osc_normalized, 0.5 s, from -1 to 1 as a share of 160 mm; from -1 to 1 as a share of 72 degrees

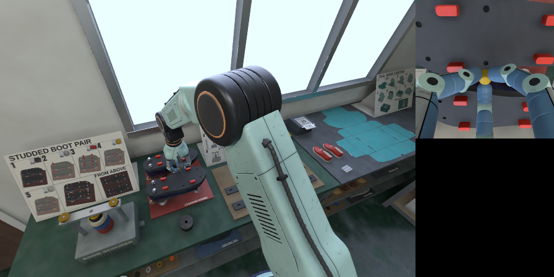R 523 135 170, -1 0 -100, 50 87 -1, 10, tips 0 -12 146, 11 6 146, -12 7 146. Base. Camera 48 181 767, 69 -26 -68, -35 -94 0

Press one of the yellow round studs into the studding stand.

[-0.019, 0.002, -0.060, 0.002, 0.000, -0.001, 1.00, 0.000, 0.000, 0.000, 0.000, 0.000, 0.000, 0.000, 0.000, 0.000, 0.000, 0.000, 0.000]
